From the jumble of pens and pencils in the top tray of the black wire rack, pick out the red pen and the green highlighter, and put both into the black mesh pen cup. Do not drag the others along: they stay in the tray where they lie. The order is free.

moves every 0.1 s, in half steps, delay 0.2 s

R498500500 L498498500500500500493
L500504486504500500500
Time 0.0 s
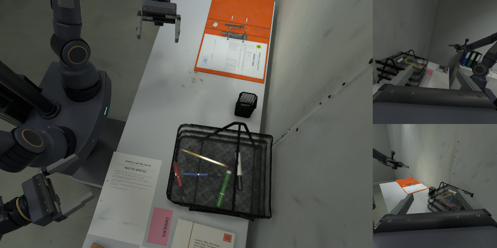C568 R434644274583507556556482419110e346590287 L475646382500507400401485499110e409600435

L505512462508500500481
L509522430514500502500
L513530404520498504488
L518534390524496504500
L518536388526496504488
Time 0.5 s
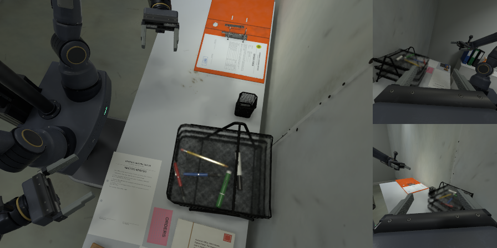C568 R434645275583507556556482419110e346590287 L477650370500516401401484497079e410599434

R498498500 L518538386526496502500
L518536386524496502489
L518536388524496504500
L518536388524496504490
L520536390524496502500
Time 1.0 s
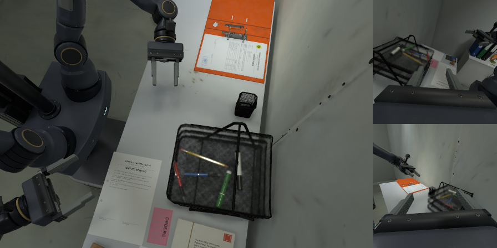C568 R434644274583507556556482419110e346590287 L482660340501537407402481491056e421601430

L518538390524496502491
L518540388524494502500
L518540388524494502491
L518540390524494502500
L518540392524494502492
